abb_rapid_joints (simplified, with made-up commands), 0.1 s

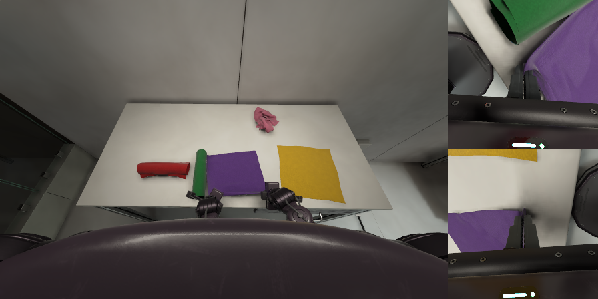R joints -32 24 -16 115 -1 -57 -61, 333 -200 907, 38 1 -93, -93 0 -38, 2. L joints -27 3 -41 106 50 -52 48, 306 49 905, 38 -1 -92, 80 -50 33, 2. Torso joints 945. Base. Head 0 58. Camera 120 -1 1642, 53 0 -85, 0 -100 0
T_ROB_R: MoveAbsJ [-32.4,23.9,-16.2,114.9,-0.6,-56.7,-60.8], v10, fine, tool0;
T_ROB_R: g_MoveTo 2.5;
T_ROB_L: MoveAbsJ [-27.2,2.9,-41.4,105.8,49.9,-51.7,48.4], v10, fine, tool0;
T_ROB_L: g_MoveTo 1.9;
Set_torso [945.4];
Set_base [0.0,0.0,0.0];
Set_head [0.0,58.1];

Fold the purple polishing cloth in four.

T_ROB_R: MoveAbsJ [-32.6,24.1,-15.9,115.0,-0.6,-56.8,-60.8], v20, fine, tool0;
T_ROB_R: g_MoveTo 3.2;
T_ROB_L: MoveAbsJ [-27.0,2.9,-41.6,105.6,50.7,-51.9,47.9], v20, fine, tool0;
T_ROB_L: g_MoveTo 0.0;
Set_base [0.2,0.1,0.0];
Set_head [0.0,58.0];
